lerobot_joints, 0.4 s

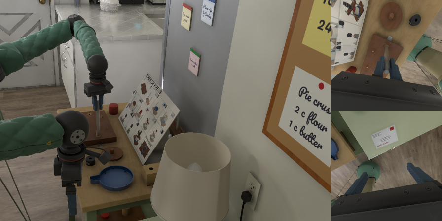R joints 20 115 -12 124 115 -85 26, 497 -549 303, 0 0 -100, 0 -100 0, 110. L joints 107 50 -98 132 -79 86 -165, 558 143 188, 0 0 -100, -91 -40 0, 16. Torso joints 589. Base. Camera 564 -1275 968, 19 86 -48, 98 -17 9
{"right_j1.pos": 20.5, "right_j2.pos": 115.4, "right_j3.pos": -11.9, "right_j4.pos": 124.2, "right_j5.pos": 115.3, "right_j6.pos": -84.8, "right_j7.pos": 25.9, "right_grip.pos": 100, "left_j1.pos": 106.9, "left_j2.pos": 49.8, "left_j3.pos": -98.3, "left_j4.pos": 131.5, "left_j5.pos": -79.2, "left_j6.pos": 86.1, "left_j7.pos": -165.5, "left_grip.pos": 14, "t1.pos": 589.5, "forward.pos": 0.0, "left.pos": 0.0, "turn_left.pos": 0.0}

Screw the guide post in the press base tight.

{"right_j1.pos": 20.4, "right_j2.pos": 115.4, "right_j3.pos": -11.8, "right_j4.pos": 124.2, "right_j5.pos": 115.3, "right_j6.pos": -84.8, "right_j7.pos": 25.9, "right_grip.pos": 100, "left_j1.pos": 106.8, "left_j2.pos": 49.8, "left_j3.pos": -98.2, "left_j4.pos": 131.6, "left_j5.pos": -79.2, "left_j6.pos": 86.2, "left_j7.pos": -166.8, "left_grip.pos": 23, "t1.pos": 589.6, "forward.pos": 0.0, "left.pos": 0.1, "turn_left.pos": 0.0}
